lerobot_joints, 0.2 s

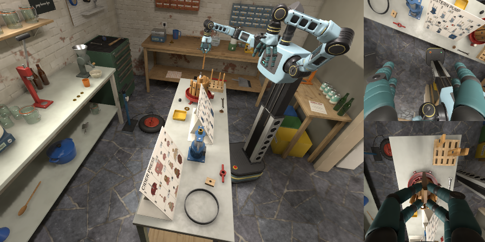R joints 76 79 -61 92 -92 106 32, 439 -472 415, -1 1 -100, -93 36 1, 7, tips 19 -11 130, 19 12 131, -19 10 130, -19 -10 130. L joints -4 140 35 97 -35 102 -58, 369 257 646, 0 0 -100, 0 -100 0, 112, tips 19 66 131, 19 -66 131, -19 -66 131, -19 66 131. Torso joints 923. Base. Camera 1006 1108 1022, -18 -73 -66, -98 20 6
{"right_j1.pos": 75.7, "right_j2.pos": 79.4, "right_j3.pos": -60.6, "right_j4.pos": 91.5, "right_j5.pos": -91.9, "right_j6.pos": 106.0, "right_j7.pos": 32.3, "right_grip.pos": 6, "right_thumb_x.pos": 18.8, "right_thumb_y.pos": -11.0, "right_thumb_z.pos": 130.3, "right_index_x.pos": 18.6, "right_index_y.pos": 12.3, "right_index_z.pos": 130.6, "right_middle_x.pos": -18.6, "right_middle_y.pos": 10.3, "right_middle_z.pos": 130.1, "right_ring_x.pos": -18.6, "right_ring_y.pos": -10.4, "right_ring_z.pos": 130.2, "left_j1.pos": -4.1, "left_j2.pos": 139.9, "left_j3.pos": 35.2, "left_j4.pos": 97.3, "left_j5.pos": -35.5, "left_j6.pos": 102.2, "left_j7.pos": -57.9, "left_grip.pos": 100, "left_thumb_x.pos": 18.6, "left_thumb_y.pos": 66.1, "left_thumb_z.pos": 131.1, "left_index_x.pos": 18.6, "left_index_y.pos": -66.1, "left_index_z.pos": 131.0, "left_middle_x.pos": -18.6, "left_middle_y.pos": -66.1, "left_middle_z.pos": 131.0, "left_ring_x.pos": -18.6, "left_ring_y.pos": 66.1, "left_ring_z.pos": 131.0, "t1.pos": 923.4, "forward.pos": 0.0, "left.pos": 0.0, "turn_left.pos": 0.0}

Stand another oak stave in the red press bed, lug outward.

{"right_j1.pos": 82.0, "right_j2.pos": 63.2, "right_j3.pos": -65.3, "right_j4.pos": 77.8, "right_j5.pos": -97.4, "right_j6.pos": 106.6, "right_j7.pos": 33.3, "right_grip.pos": 0, "right_thumb_x.pos": 18.1, "right_thumb_y.pos": -4.9, "right_thumb_z.pos": 128.1, "right_index_x.pos": 18.6, "right_index_y.pos": 0.5, "right_index_z.pos": 125.7, "right_middle_x.pos": -18.6, "right_middle_y.pos": 1.3, "right_middle_z.pos": 126.2, "right_ring_x.pos": -18.6, "right_ring_y.pos": -0.9, "right_ring_z.pos": 126.3, "left_j1.pos": -4.2, "left_j2.pos": 139.9, "left_j3.pos": 35.2, "left_j4.pos": 97.2, "left_j5.pos": -35.4, "left_j6.pos": 102.3, "left_j7.pos": -58.0, "left_grip.pos": 100, "left_thumb_x.pos": 18.6, "left_thumb_y.pos": 66.1, "left_thumb_z.pos": 131.0, "left_index_x.pos": 18.6, "left_index_y.pos": -66.2, "left_index_z.pos": 131.0, "left_middle_x.pos": -18.6, "left_middle_y.pos": -66.2, "left_middle_z.pos": 131.0, "left_ring_x.pos": -18.6, "left_ring_y.pos": 66.2, "left_ring_z.pos": 131.0, "t1.pos": 923.0, "forward.pos": -0.2, "left.pos": -0.1, "turn_left.pos": 0.0}
